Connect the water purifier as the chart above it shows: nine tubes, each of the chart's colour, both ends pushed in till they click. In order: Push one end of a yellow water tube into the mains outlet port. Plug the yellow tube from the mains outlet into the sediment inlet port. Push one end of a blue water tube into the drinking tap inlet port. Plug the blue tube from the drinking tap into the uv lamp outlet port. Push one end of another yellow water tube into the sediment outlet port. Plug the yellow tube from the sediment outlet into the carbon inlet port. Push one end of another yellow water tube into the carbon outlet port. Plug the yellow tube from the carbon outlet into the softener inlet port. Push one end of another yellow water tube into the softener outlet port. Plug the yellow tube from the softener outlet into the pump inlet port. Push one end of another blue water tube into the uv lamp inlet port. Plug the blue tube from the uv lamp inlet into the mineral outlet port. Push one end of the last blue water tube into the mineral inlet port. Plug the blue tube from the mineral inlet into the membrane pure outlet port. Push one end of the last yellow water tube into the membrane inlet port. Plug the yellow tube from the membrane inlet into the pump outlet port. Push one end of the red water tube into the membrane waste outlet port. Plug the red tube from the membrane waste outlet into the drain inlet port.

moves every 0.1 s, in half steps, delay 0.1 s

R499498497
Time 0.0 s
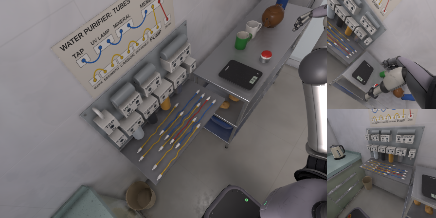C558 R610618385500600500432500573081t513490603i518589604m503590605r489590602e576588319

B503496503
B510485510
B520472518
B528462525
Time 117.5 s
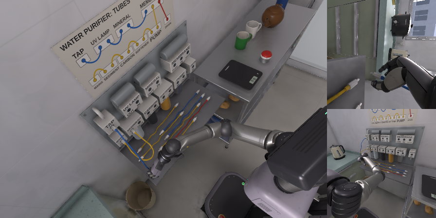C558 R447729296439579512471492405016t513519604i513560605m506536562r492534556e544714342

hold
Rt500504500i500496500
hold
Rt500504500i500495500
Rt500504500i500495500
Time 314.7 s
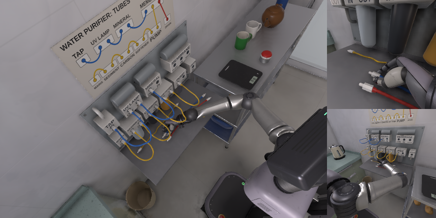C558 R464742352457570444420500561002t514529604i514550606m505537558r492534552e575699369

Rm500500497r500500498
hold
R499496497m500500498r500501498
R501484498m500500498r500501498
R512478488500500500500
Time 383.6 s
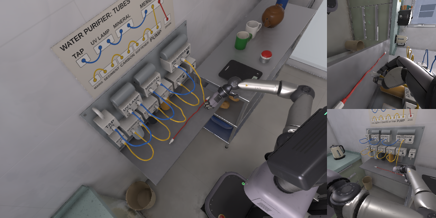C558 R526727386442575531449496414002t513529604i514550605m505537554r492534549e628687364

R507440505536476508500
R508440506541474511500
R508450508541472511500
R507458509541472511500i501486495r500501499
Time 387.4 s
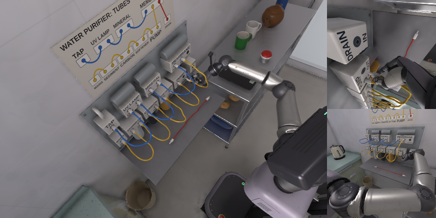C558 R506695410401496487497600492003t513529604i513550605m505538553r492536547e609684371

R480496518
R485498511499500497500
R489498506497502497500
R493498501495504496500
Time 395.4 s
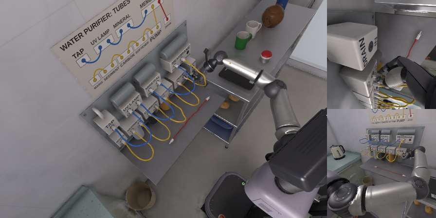C558 R501694415401500490502599487000t506533603i513552606m506538553r492536547e599683373

R483494510
hold
hold
R487496499
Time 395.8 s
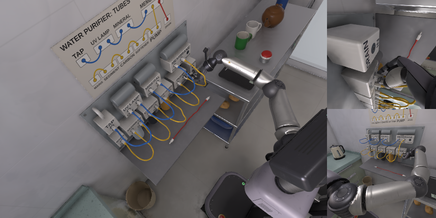C558 R501694416401501490502599487000t503534602i513552606m506538553r492536547e598682373

R493498491
R495498485
R498498484
hold
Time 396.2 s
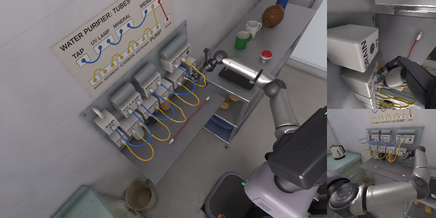C558 R501694415400500491501599487000t504533603i514550605m506538553r492536547e600683373

Rt513532482
hold
hold
R496498494t506518493i502482492
R499498497t501500500i500499500
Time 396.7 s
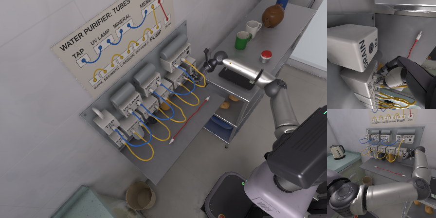C558 R501694415400500491501599487000t504533603i513550605m506538553r492536547e601683373

R499498497t501499500i501501500
Rt501498500i501503500
Rt501498500i500503500
Rt503491500i500507500m500499502r500499502
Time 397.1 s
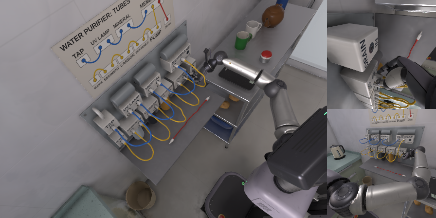C558 R501694415400500490501599488004t504530603i514554606m506538553r492536547e601683373

Rt506490501i499507500m500500505r500499504
Rt506493501i499503500m500500505r500498505
Rt505497501i499499500m500500505r500499505
Rm499500504r500499504
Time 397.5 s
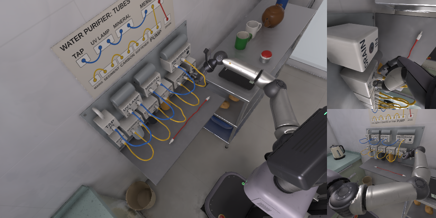C558 R501694415400500490501599488015t510521604i513559606m506537558r492534552e601683373

R500498494t502500500m499500502r500500503
R504500484m500500502
R505500478t501500500
Rt501500500
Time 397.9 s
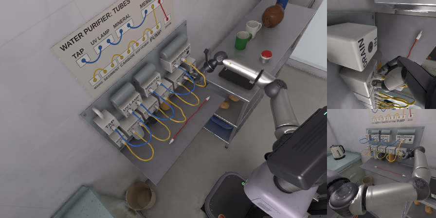C558 R502694414400500490501599488014t512521604i513558606m505537561r492534555e602683373

Rm500500501
hold
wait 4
Rt500505500i500494500
hold
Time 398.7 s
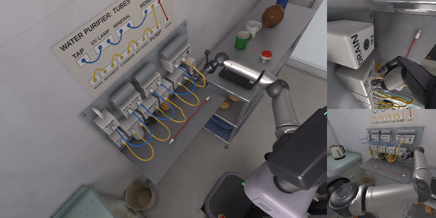C558 R502695413400500490501599488014t512521604i513557606m506537562r492534555e603683372

Ri501493500
Rt500504500i501493500
Rt500504500i500498499
Rt500504500i500499499
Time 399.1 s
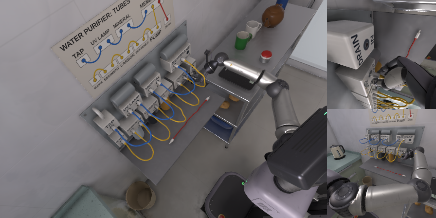C558 R502695413400500490501599488005t513526605i513551606m505537562r492534555e603683372

Rt500503499i501492498
Rt501508497i502487496m500500498r500500499
Rt501513495i503482494m500500497r500500497
Rt501514495i503483493
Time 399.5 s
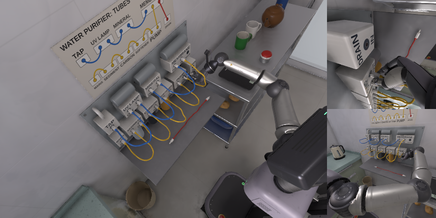C558 R502695413400500490501599488004t513527604i513549606m505537561r492534555e603683372

Ri503483494m500500497
Rr500500498
Rm500500497r500500498
Rr500500498
hold
Rm500500498r500500498
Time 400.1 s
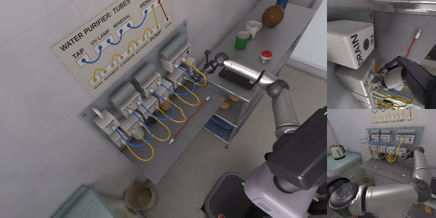C558 R502695413400500490501599488003t513527604i513549606m506537555r492534549e603683372

hold
hold
R499498502m500500498r500501499
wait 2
Rm500501499r500501499
hold
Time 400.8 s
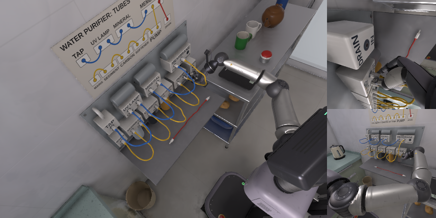C558 R502695413400500490501599487003t512527604i513549606m506538553r492535548e603683372

hold
R495498502t503517494i504480491
R491498505t504528487i506470483m500499501
R487498510t505533483i508465478
R484498513
R485498515t506533483m500500499
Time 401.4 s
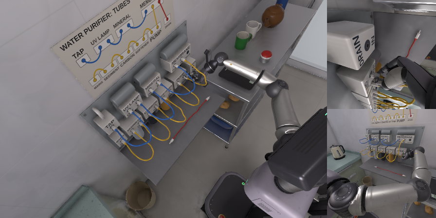C558 R502695413401500490501599487002t511529604i513548606m506537554r492536547e601683373

R485496515i508464477
R484496517
R484496517
R482496516
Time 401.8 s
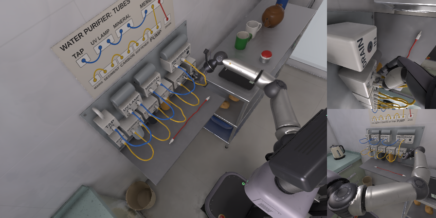C558 R501695415401500490502599487001t507530603i513549606m506537553r492536547e599683373

R483494515
R483494510t511532483i508463477
hold
R489496500
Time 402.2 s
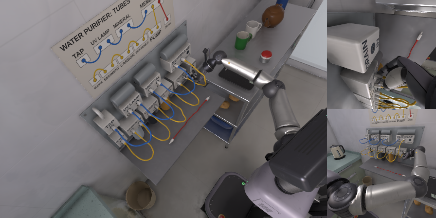C558 R501695415401501490502599487000t503531602i513549606m506537553r492536547e598683373

R495498491
R499498487
R501498487
R498498488
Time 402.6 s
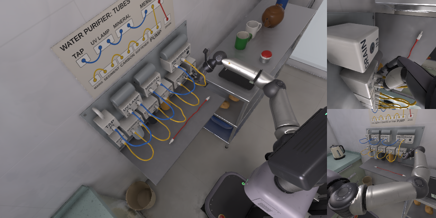C558 R501695415400500491501599487000t504531603i514549606m506537553r492536547e600683373

Rt512532483i508462476
hold
hold
hold
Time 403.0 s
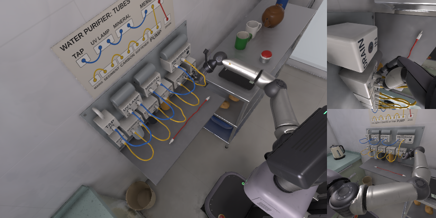C558 R501695415400500491501599487000t505530603i514548606m506537553r492536547e601683373

hold
R495494496
R493492501
R490490504
R489488506
R486488507
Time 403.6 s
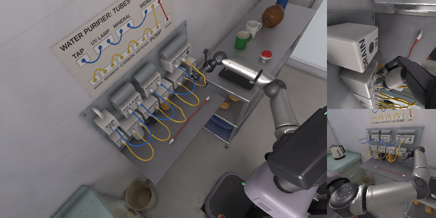C558 R501695415400500490502599487000t504531603i514549606m506537553r492536547e599683373

R486488507
R486488507
R486488503
R490492498
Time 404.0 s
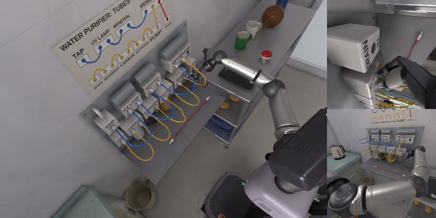C558 R501694416401501490502599487000t503532602i513550607m506537553r492536547e598682373

R494494493
R496496490
R498498490
hold
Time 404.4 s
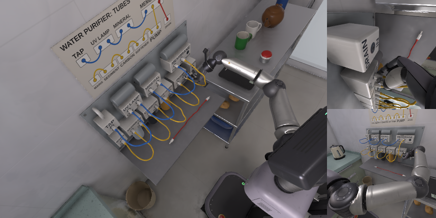C558 R501694415400500491502599487000t504532602i513550607m506537553r492536547e600682373

R497496492
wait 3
R497498497t511529486i507463479m500500501
R499498497t509515495i503479491m500499504r500499503
R498498499t508496501i500500498m500499508r500499504
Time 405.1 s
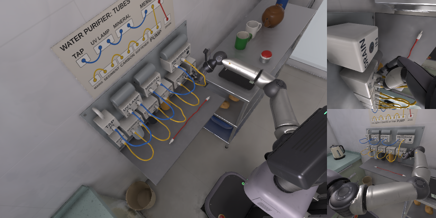C558 R501695415400500491501599487000t505531603i514549607m506537553r492536547e600683373

Rt507491501i498509498m499500507r500499505
Rt507490501i497509498m499500505r500499505
Rt504492501i498509499m500500502r500499504
R503498493499500497500t501497500i500503500m500500502
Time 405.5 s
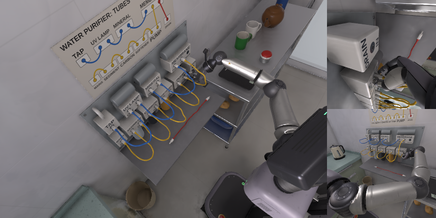C558 R501695415400500490501599488012t513522604i513557605m505537561r492534553e600683373

R503498488497500497500i500500501
R504496486494502493500t499501500
R504496486494502493500
hold
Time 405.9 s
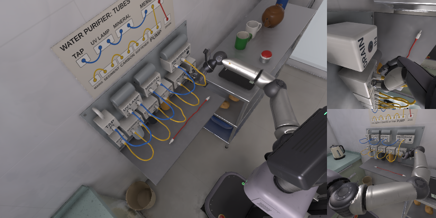C558 R501695414400502491503599486015t513520604i513559606m505536562r492534555e601682373

Rr500500501
R502498494
hold
Rr499501500
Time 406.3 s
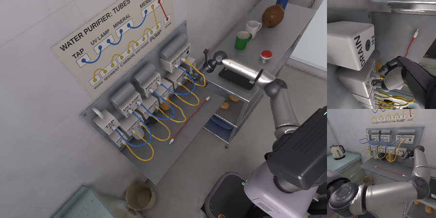C558 R501694413400503491505599484014t513521605i513558606m505537562r492533556e601682373

hold
R499498497t500505500i500494500
hold
Rt500505500i501493500r501499500
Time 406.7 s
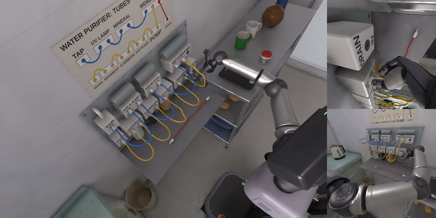C558 R502694413400503491505599484009t513524605i513554606m505537562r491534556e601682373

Rt500505500i501493500
Rt500504500i501494500
Rt500501500i500497499
Rt500507498i501491497m500500499r500500499
